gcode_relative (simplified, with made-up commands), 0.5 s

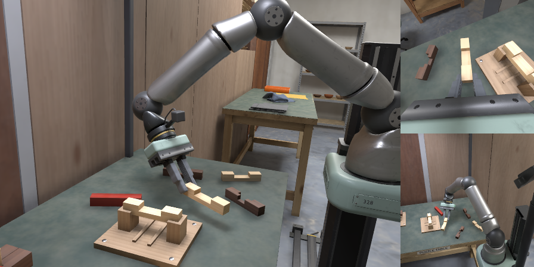R 284 -439 914, 26 61 -75, 92 -39 0, 23. Base. Camera 920 -218 1227, -92 -29 -26, -31 95 6

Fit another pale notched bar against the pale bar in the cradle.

G91 G1 X8.4 Y-11.3 Z62.8 A-33.7 B14.2 C-31.6 S0.3
